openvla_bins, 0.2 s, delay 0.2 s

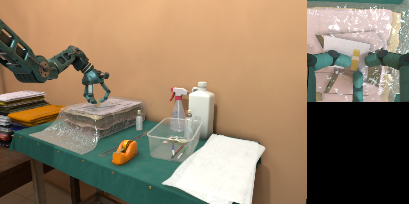R -263 8 1046, 15 98 11, -88 18 -44, 26, tips 0 -21 136, 19 11 137, -19 11 137. Camera 351, 0 -98 -21

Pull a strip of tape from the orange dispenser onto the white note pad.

129 133 129 128 128 128 45 128 128 128 128 128 128 128 128 128
